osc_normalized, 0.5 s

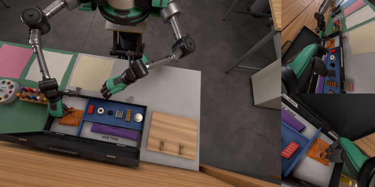R 666 -253 881, -15 1 -99, 99 -6 -15, 0, tips 11 42 124, 22 51 126, 3 53 127, -12 47 122, -28 49 109. L 551 15 1004, 6 -13 -99, -34 93 -15, 70, tips 14 -5 124, 21 -89 126, 4 -89 125, -12 -90 122, -27 -89 109. Base. Camera 809 169 1687, -35 -2 -94, -10 99 1

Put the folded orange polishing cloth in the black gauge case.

[-0.056, 0.006, -0.085, 0.008, 0.125, 0.002, 1.00, 0.000, 0.000, 0.000, 0.000, 0.000, 0.000, 0.000, 0.000, 0.000, 0.000, 0.000, 0.000, 0.000, 0.000, 0.000, 0.000, 0.000, 0.000, 0.000, 0.000, 0.000, -0.46, 0.000, 0.000, 0.000, 0.000, 0.000, 0.000, 0.000, 0.000, 0.000, 0.000, 0.000, 0.000, 0.000, 0.000, 0.000, 0.000, 0.000, 0.000]
